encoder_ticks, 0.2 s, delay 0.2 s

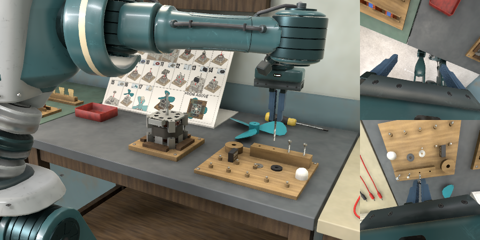R joints 75 87 -79 102 -92 86 20, 379 -481 127, 0 -1 -100, 8 100 -1, 8. L joints 106 58 -87 132 -72 97 -105, 320 200 245, 0 0 -100, 0 -100 0, 110. Torso joints 385. Base. Camera -601 -594 435, 89 33 -32, 35 -93 1
2903,3039,1147,3210,1001,3030,2272,8,3258,2710,1056,3546,1224,3147,850,110,385,0,0,2048

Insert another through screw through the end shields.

2941,3039,1209,3373,1039,3127,2182,0,3258,2710,1056,3546,1224,3147,850,110,385,0,0,2048
